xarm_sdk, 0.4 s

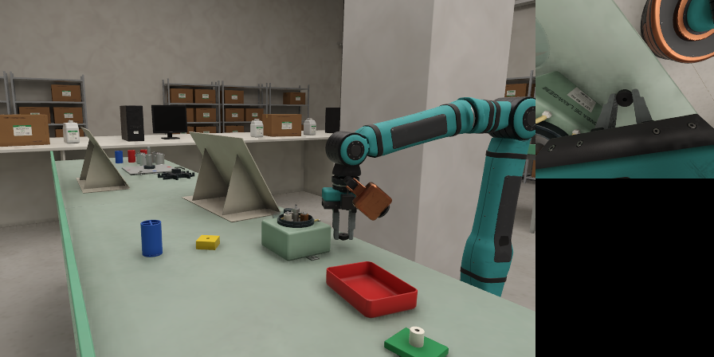R 525 -35 932, 0 0 -100, -92 39 0, 26. Camera 1079 773 1248, -38 -91 -17, -92 39 0
arm.set_servo_cartesian([525.0, -34.7, 932.3, 179.8, -0.2, -112.8])
arm.set_gripper_position(203)

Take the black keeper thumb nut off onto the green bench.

arm.set_servo_cartesian([524.1, -34.9, 913.6, 179.9, 0.0, -115.4])
arm.set_gripper_position(0)
